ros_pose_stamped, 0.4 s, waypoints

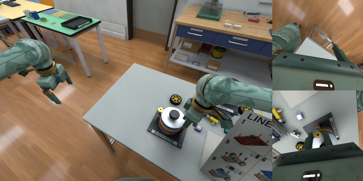R 355 -220 113, -1 0 -100, -72 69 1, 32. L 490 341 149, 1 0 -100, 100 -6 1, 110. Base. Head 0 50. Camera 144 0 568, 64 0 -77, 0 -100 0
right_pose: {position: {x: 0.3551, y: -0.2203, z: 0.1133}, orientation: {x: 0.392, y: -0.920, z: -0.001, w: 0.004}}
right_gripper: {position: 0.0324}
left_pose: {position: {x: 0.4900, y: 0.3412, z: 0.1488}, orientation: {x: 0.729, y: 0.684, z: 0.001, w: 0.003}}
left_gripper: {position: 0.1100}
base: {forward: 0.0000, left: 0.0000, turn_left: 0.000}
head: {pan: 0.002, tilt: 0.872}

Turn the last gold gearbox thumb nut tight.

right_pose: {position: {x: 0.3546, y: -0.2202, z: 0.1132}, orientation: {x: 0.185, y: -0.983, z: -0.003, w: 0.004}}
right_gripper: {position: 0.0194}
left_pose: {position: {x: 0.4901, y: 0.3413, z: 0.1487}, orientation: {x: 0.729, y: 0.684, z: 0.001, w: 0.003}}
base: {forward: -0.0001, left: -0.0001, turn_left: 0.000}
head: {pan: -0.001, tilt: 0.875}
